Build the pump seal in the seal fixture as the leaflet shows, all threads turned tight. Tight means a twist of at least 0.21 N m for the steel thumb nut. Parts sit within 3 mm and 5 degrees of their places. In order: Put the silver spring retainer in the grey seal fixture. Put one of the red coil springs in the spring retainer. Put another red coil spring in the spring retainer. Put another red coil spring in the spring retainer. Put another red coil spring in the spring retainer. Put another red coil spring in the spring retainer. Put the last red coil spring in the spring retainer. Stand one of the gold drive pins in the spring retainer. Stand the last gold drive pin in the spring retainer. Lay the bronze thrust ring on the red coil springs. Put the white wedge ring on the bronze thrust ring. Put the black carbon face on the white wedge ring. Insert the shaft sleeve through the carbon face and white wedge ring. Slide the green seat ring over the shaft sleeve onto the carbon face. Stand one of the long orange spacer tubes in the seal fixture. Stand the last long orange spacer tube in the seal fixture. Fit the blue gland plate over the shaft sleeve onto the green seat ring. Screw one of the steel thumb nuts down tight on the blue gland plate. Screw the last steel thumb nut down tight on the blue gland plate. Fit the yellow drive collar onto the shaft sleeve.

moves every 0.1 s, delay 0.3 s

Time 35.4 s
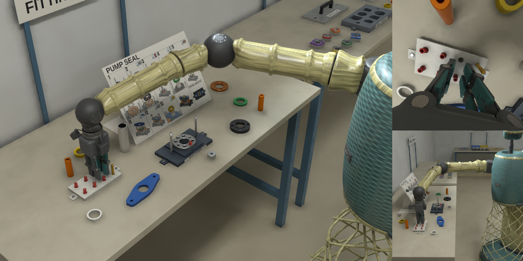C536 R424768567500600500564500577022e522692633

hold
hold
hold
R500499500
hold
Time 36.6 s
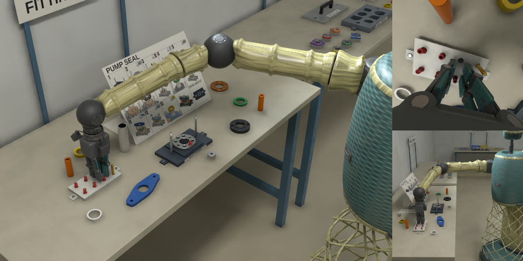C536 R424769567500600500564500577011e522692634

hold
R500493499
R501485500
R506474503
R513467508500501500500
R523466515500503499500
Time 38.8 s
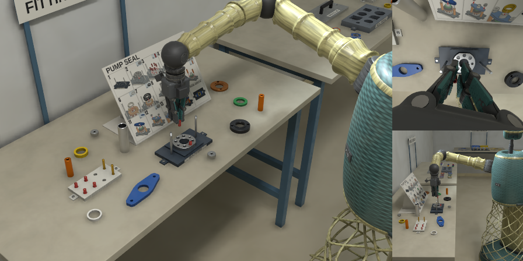C536 R488742611500600499582500557010e568674697

R506527503
R503520500
R501511499
R500505500
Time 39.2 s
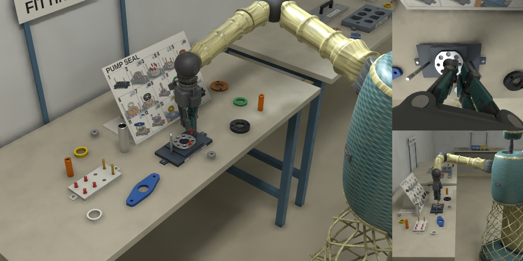C536 R497755616501600499584500554010e576681705

hold
hold
hold
hold
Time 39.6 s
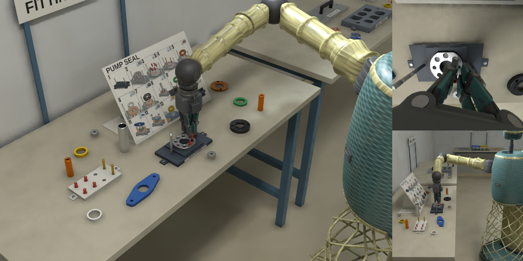C536 R497760617501600499584500554010e576683705

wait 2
R501501499
R501503499500500499500
R500505499
R500505499
R500504499
R500504499
R500504499
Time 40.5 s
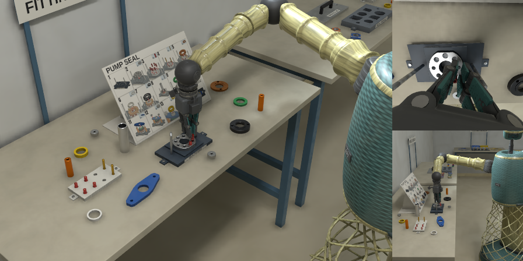C536 R497762616502600499584499554010e576684705

R500505499
R501504500
R501504500
R500503499
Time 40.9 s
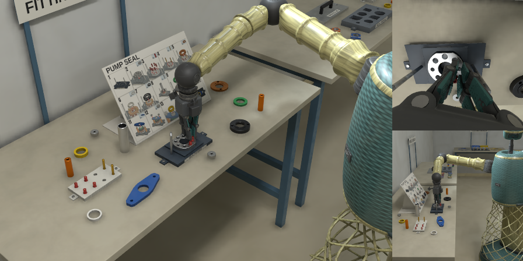C536 R497763616502600499584499554010e575684705

hold
hold
R500500500
hold
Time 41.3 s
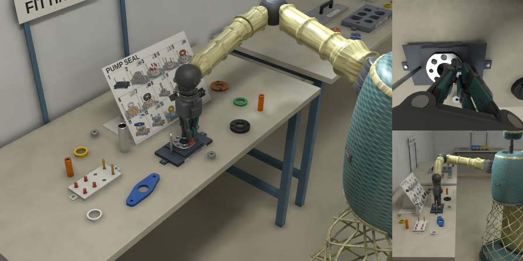C536 R497765616502600499584499554010e575685705

hold
R500500499
R500500499500500500505
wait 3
R500494499
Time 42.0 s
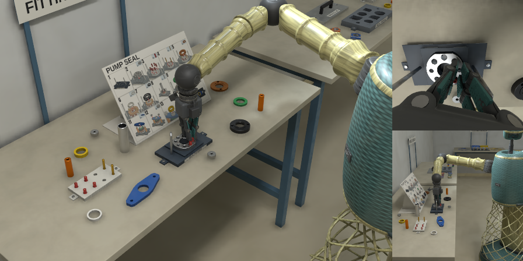C536 R497765616502600499584499554015e575685705

R500486499
R498473498500501500500
R494462495501502500500
R486460488501504500500
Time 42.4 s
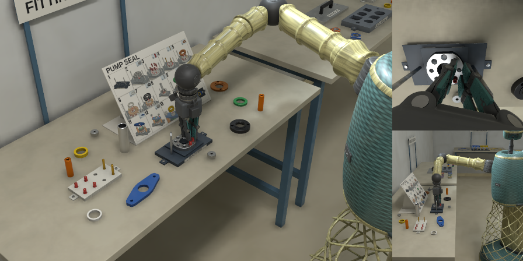C536 R497763616502600499584499554015e576684705

R477465482500506500500
R467475476500509500500e471488476
R460485471500511500500e464491469
R458497469501512500500e462493465
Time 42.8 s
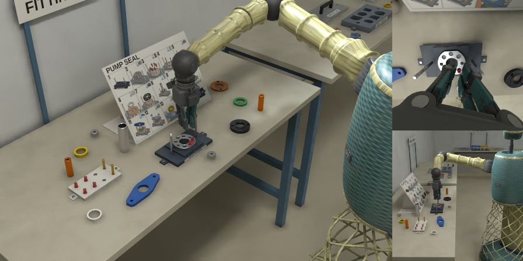C536 R493748613501600499587499550015e571676700

R457502468501512501500e463497464
R457507468500512501500
R457510469500512501500
R457513469500512501500
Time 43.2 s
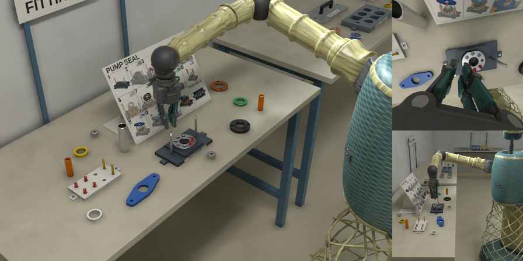C536 R478743602502600500593498537015e559673689

R457513469500512502500
R458512469501512502500
R458512469501512501500
R457513469500512501500
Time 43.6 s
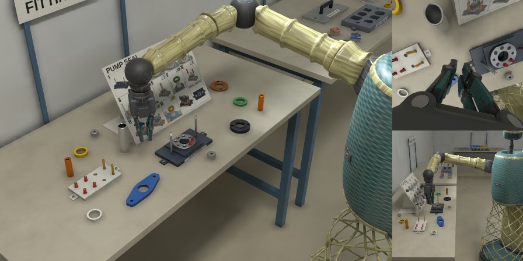C536 R456747586502600499599498517015e540675667

R457514469500512502500
R460514471500512502500
R465515474500510502500
R474517481500507502500
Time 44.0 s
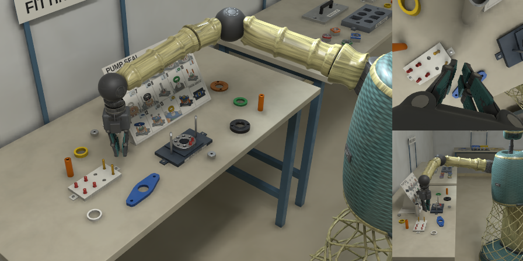C536 R440752574502600500600498501015e530677651

R483519488501505501500
R490516495501503501500
R496511498
R499506501
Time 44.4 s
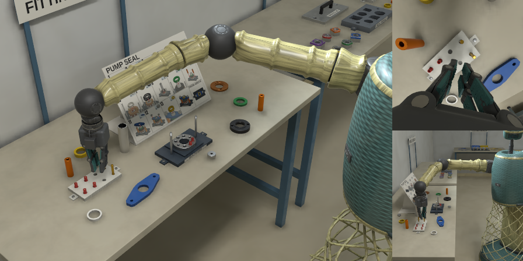C536 R424759562501600500599499485015e521685628

hold
hold
hold
R501499500500500500506
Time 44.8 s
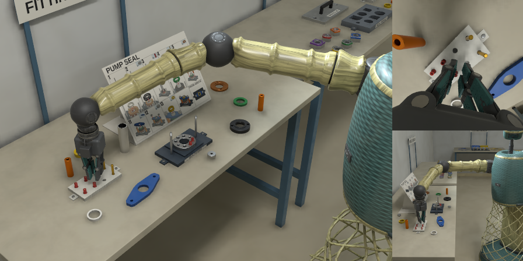C536 R422763561500600501599500483015e521687627

hold
hold
hold
hold
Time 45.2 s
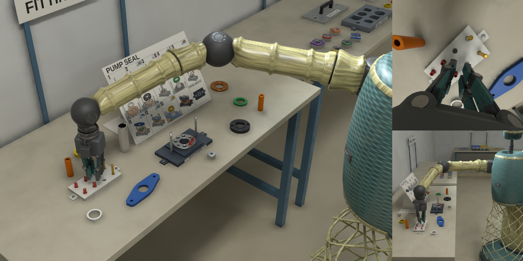C536 R422763561500600500599500483021e521687627

hold
R500504500
R500509500
R500512500
R500511500
R501508499
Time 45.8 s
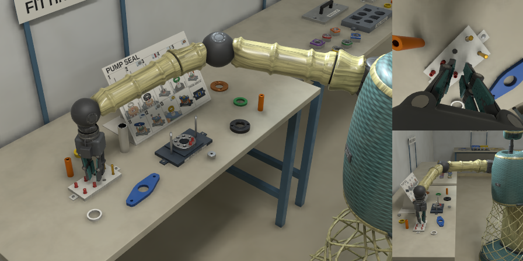C536 R422765561500600500599500483021e521688627

R501505499
hold
R500501500
hold
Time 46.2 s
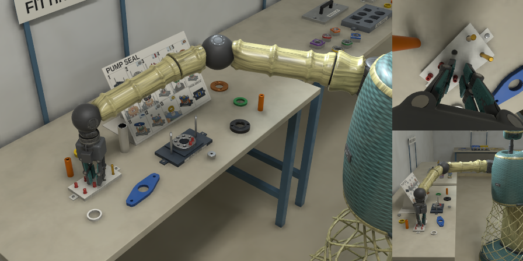C536 R422769561500600500599500483021e521689627

hold
R500499500500500501488
hold
hold
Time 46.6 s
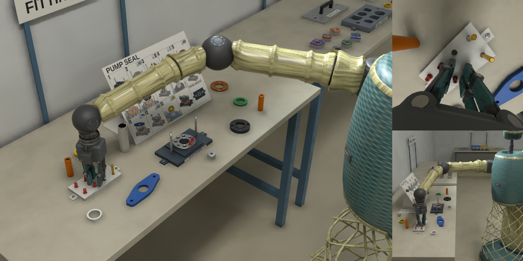C536 R422769561500600500599500483021e521690627

hold
hold
R501500500500500500497
R501500500500500500506
hold
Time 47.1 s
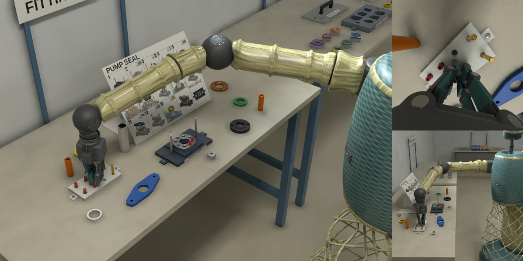C536 R422769561499600500599501483010e521690627

hold
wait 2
R500494499
R501486500
R507477504500496500500
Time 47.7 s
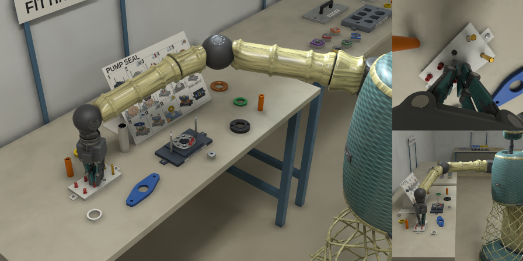C536 R422769562499600500599501483010e521690627

R515471509500491499500
R524469516499486499500
R532471522499481499500e517484544
R538473525500478499500e521486548
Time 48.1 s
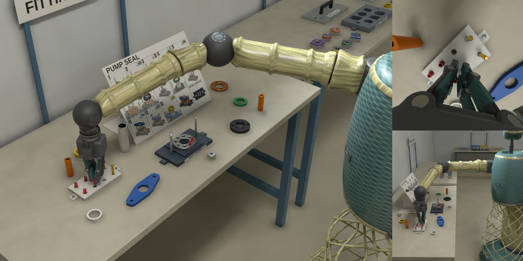C536 R424762563499600501599501487010e523684632

R540475526500477499500
R540477525500477499500
R540479526500476499500
R541481527500476499500
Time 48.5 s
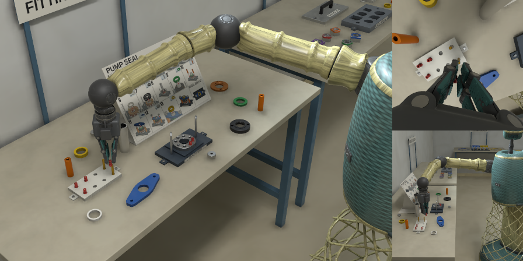C536 R437751571499600500599501512010e529678647

R542481528500475499500
R543484527500475498500
R543488527500475498500
R543495528500475499500
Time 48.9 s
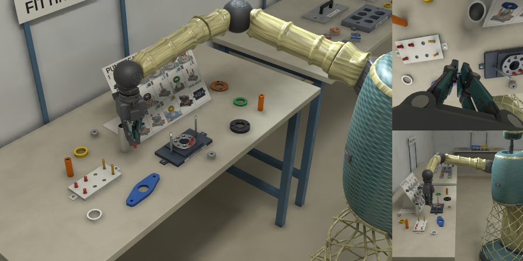C536 R454742583499600500589501546010e540673667

R542503528500475499500
R538514525500477499500e528514531
R531524520500481499500
R522534514501487499500
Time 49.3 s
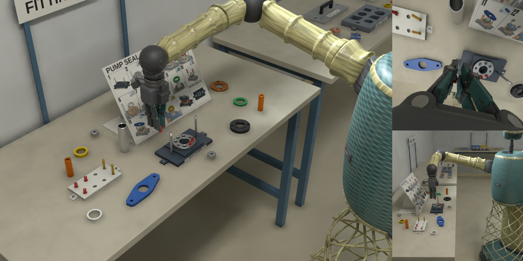C536 R475737597499600499561501579010e558673688

R514537508501492499500
R507533504500496500500
R503527502500498500500
R502519501500499500500
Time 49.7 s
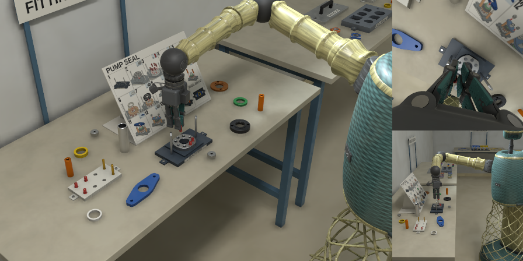C536 R487749605500600500540500592010e565680696

R501511499
R500505499
R500501499
hold
